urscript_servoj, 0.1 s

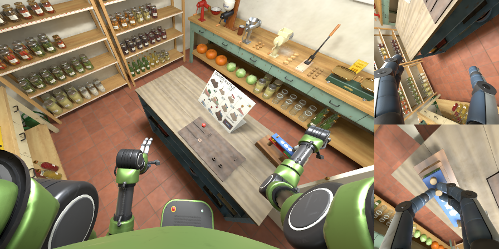R joints 44 20 78 -23 -67 -142, 459 -637 184, -1 2 -100, -19 98 2, 3, tips 0 -10 145, 12 9 146, -12 11 146. L joints 0 -29 140 0 -107 0, 370 220 271, 69 0 -72, -72 0 -69, 126, tips 0 75 145, 12 -74 147, -12 -74 147. Torso joints 815. Base. Camera 102 2 987, 54 3 -84, 6 -100 0
servoj([0.7633, 0.3467, 1.3690, -0.4089, -1.1698, -2.4735]) # right
rq_move(250) # right
set_thumb([0.000, -0.010, 0.145]) # right
set_index([0.012, 0.009, 0.146]) # right
set_middle([-0.012, 0.011, 0.146]) # right
servoj([0.0003, -0.5040, 2.4495, -0.0010, -1.8741, 0.0005]) # left
rq_move(0) # left
set_thumb([0.000, 0.075, 0.145]) # left
set_index([0.012, -0.074, 0.147]) # left
set_middle([-0.012, -0.074, 0.147]) # left
set_torso([0.815])
set_base([0.000, 0.000, 0.0000])

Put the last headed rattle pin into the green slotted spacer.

servoj([0.7634, 0.3456, 1.3497, -0.4124, -1.1503, -2.4647]) # right
rq_move(255) # right
set_thumb([0.000, -0.003, 0.143]) # right
set_index([0.012, 0.003, 0.144]) # right
set_middle([-0.012, 0.004, 0.143]) # right
